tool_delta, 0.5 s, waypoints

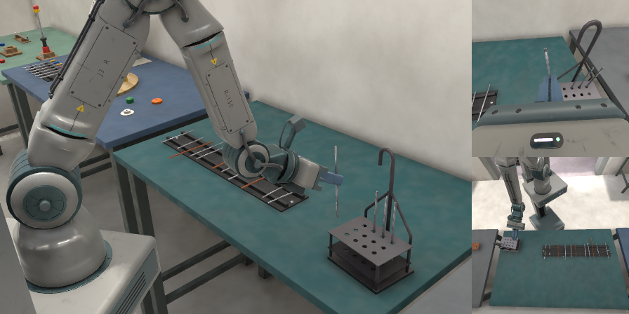R 166 548 927, 80 48 36, 47 -13 -87, 3. Base. Camera 1522, -3 46 89, 100 7 0

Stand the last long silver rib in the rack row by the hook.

R500538516494505520498 B500500500
